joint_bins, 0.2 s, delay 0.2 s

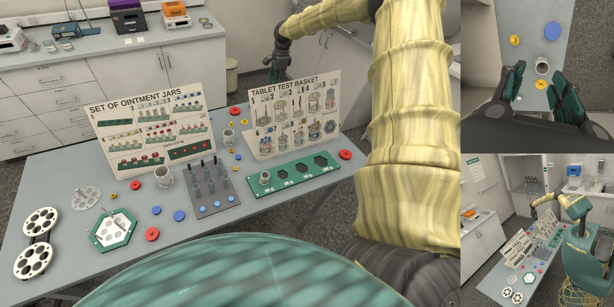R joints 118 34 18 64 -38 -60 -78, 895 -537 1025, -1 0 -100, 97 -23 -1, 52. Torso joints 760. Base. Head -20 51. Camera 122 -27 1602, 59 -21 -78, -34 -94 0

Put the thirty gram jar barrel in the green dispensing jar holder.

122 127 129 123 129 129 126 118 128 128 128 128 128 128
